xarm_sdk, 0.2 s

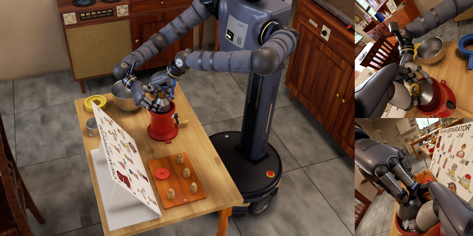R 538 15 164, -66 56 -50, 64 77 0, 60, tips 16 8 124, 24 84 126, 7 82 125, -10 43 56, -22 42 51. L 529 20 212, 0 0 -100, -57 82 0, 31, tips 15 -24 124, 24 -70 125, 6 -70 126, -10 -40 65, -21 -39 59. Base. Camera 1229 1145 1228, -43 -62 -66, -82 57 0
right.set_servo_cartesian([537.5, 14.9, 163.8, 179.6, -60.2, 140.3])
right.set_gripper_position(531)
right.move_thumb(15.8, 8.0, 124.4)
right.move_index(24.3, 83.8, 125.5)
right.move_middle(6.8, 82.3, 125.2)
right.move_ring(-9.8, 42.9, 55.5)
right.move_little(-22.3, 41.5, 50.6)
left.set_servo_cartesian([528.5, 20.4, 211.9, 179.9, -0.2, -145.5])
left.set_gripper_position(271)
left.move_thumb(15.4, -24.1, 124.4)
left.move_index(24.0, -70.0, 125.4)
left.move_middle(5.8, -69.5, 125.6)
left.move_ring(-10.1, -39.6, 64.7)
left.move_little(-21.3, -39.2, 58.9)
base.move(0.0, 0.0, 0.0)

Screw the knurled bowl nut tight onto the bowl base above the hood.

right.set_servo_cartesian([537.1, 14.8, 160.0, 179.9, -60.2, 140.0])
right.set_gripper_position(399)
right.move_thumb(14.9, 44.8, 117.4)
right.move_index(22.3, 64.6, 123.3)
right.move_middle(6.1, 66.2, 122.0)
right.move_ring(-10.0, 42.6, 55.7)
right.move_little(-22.1, 41.5, 50.5)
left.set_servo_cartesian([529.0, 19.9, 210.9, 179.6, -0.4, -129.5])
left.set_gripper_position(268)
left.move_thumb(15.3, -23.5, 123.6)
left.move_index(23.9, -69.2, 125.4)
left.move_ring(-10.1, -39.7, 65.4)
left.move_little(-20.9, -39.3, 58.9)
base.move(-0.2, 0.0, 0.0)
